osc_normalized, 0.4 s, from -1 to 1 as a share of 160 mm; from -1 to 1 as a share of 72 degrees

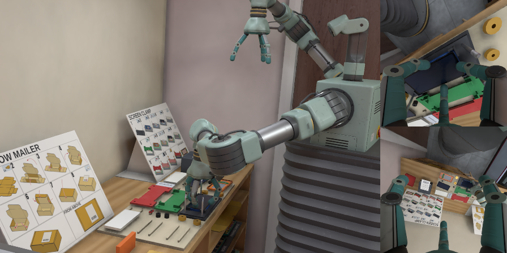R 382 2 512, 0 0 -100, 0 100 0, 142, tips 0 -82 147, 71 41 147, -71 41 147. L 397 323 39, 0 1 -100, -22 97 1, 59, tips 0 35 140, 34 -18 141, -34 -18 141. Base. Camera -282 1517 577, 51 -84 -20, -85 -53 6

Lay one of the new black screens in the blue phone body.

[0.000, 0.000, 0.000, 0.000, 0.000, 0.000, -1.00, 0.000, 0.000, 0.000, 0.000, 0.000, 0.000, 0.000, 0.000, 0.000, -0.004, 0.019, 0.031, 0.000, 0.000, 0.000, 0.03, 0.000, 0.046, 0.032, 0.048, -0.026, 0.032, -0.044, -0.024, 0.030, 0.000, 0.000, 0.000]
